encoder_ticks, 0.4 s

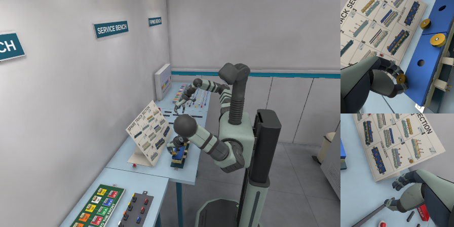R joints 165 82 39 112 71 -15 -82, 434 -369 146, 0 0 -100, 90 43 0, 32, tips 13 17 105, 20 61 105, 5 62 105, -8 34 55. L joints 142 21 56 138 45 13 -3, 388 44 86, -1 0 -100, -90 43 1, 17, tips 13 -24 104, 20 -54 105, 5 -53 105, -8 -35 48. Torso joints 672. Base. Camera 143 886 842, 25 -84 -48, -97 -25 -6
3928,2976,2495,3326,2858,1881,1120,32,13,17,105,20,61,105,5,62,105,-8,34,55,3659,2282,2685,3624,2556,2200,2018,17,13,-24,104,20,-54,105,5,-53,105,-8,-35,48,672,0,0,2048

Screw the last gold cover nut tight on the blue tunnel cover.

3929,2979,2495,3325,2860,1882,1117,32,12,16,105,20,61,105,5,63,105,-8,34,56,3558,2469,2657,3511,2359,1953,1295,3,15,-43,98,18,-44,102,5,-45,102,-8,-35,48,672,0,0,2048
